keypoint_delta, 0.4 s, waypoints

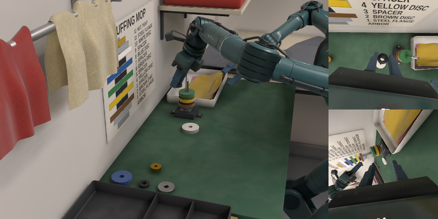R 230 587 1451, -76 46 -45, 40 89 24, 50. L 36 528 1267, -36 90 22, 52 0 86, 29. Base. Camera 700, -1 44 90, 100 1 0

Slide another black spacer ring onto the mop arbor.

R500500500 L531487594508499504504499518 B500500500
